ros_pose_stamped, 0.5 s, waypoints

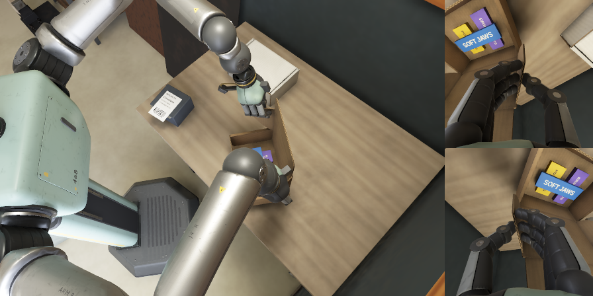R 631 -124 205, 28 11 -95, -42 91 -1, 0, tips 0 -11 145, 23 4 145, 0 6 146, -23 8 147. L 631 128 206, 28 -10 -96, 41 91 2, 0, tips 0 11 145, 23 -4 147, 0 -6 147, -23 -8 146. Base. Camera 534 -319 967, -5 41 -91, 99 -13 -11
right_pose: {position: {x: 0.6314, y: -0.1241, z: 0.2048}, orientation: {x: -0.213, y: 0.965, z: 0.026, w: 0.149}}
right_gripper: {position: 0.0000}
right_thumb: {thumb_x: 0.0000, thumb_y: -0.0109, thumb_z: 0.1449}
right_index: {index_x: 0.0230, index_y: 0.0036, index_z: 0.1451}
right_middle: {middle_x: 0.0000, middle_y: 0.0057, middle_z: 0.1456}
right_ring: {ring_x: -0.0230, ring_y: 0.0082, ring_z: 0.1466}
left_pose: {position: {x: 0.6306, y: 0.1277, z: 0.2056}, orientation: {x: 0.208, y: 0.967, z: -0.021, w: 0.148}}
left_gripper: {position: 0.0000}
left_thumb: {thumb_x: 0.0000, thumb_y: 0.0106, thumb_z: 0.1455}
left_index: {index_x: 0.0230, index_y: -0.0037, index_z: 0.1465}
left_middle: {middle_x: 0.0000, middle_y: -0.0057, middle_z: 0.1465}
left_ring: {ring_x: -0.0230, ring_y: -0.0075, ring_z: 0.1459}
base: {forward: 0.0000, left: 0.0000, turn_left: 0.000}

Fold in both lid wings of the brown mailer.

right_pose: {position: {x: 0.6160, y: -0.1061, z: 0.1989}, orientation: {x: 0.009, y: 0.983, z: -0.001, w: 0.182}}
right_gripper: {position: 0.0002}
right_thumb: {thumb_x: 0.0000, thumb_y: -0.0007, thumb_z: 0.1407}
right_index: {index_x: 0.0230, index_y: 0.0025, index_z: 0.1444}
right_middle: {middle_x: 0.0000, middle_y: 0.0022, middle_z: 0.1444}
right_ring: {ring_x: -0.0230, ring_y: 0.0016, ring_z: 0.1441}
left_pose: {position: {x: 0.6145, y: 0.1098, z: 0.1997}, orientation: {x: -0.012, y: 0.983, z: 0.005, w: 0.185}}
left_thumb: {thumb_x: 0.0000, thumb_y: -0.0014, thumb_z: 0.1404}
left_index: {index_x: 0.0230, index_y: 0.0007, index_z: 0.1445}
left_middle: {middle_x: 0.0000, middle_y: -0.0007, middle_z: 0.1444}
left_ring: {ring_x: -0.0230, ring_y: -0.0021, ring_z: 0.1440}
base: {forward: 0.0001, left: -0.0002, turn_left: 0.000}
